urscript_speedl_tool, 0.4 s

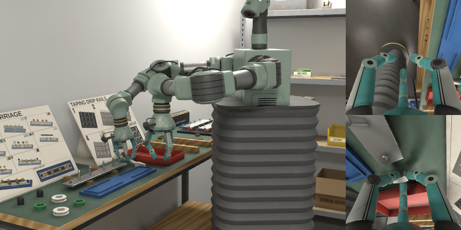R -193 493 1879, 15 99 5, -13 -3 99, 16, tips 0 -16 146, 13 8 145, -14 8 145. L -37 389 1538, 1 100 -2, -100 1 5, 38, tips 0 27 147, 23 -13 146, -23 -13 147. Base. Camera 505, 0 16 99, 100 0 0

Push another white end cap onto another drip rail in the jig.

speedl(in_tool([0.001, 0.052, -0.136, 0.00, 0.00, 0.00]), a=5) # right
rq_move(253) # right
set_thumb([0.000, 0.000, 0.000]) # right
set_index([0.000, 0.000, 0.000]) # right
set_middle([0.000, 0.000, 0.000]) # right
speedl(in_tool([-0.223, 0.108, 0.012, -0.09, -0.08, 1.38]), a=5) # left
rq_move(188) # left
set_thumb([0.000, 0.000, 0.000]) # left
set_index([0.000, 0.000, 0.000]) # left
set_middle([0.000, 0.000, 0.000]) # left
set_base([0.000, 0.000, 0.000])
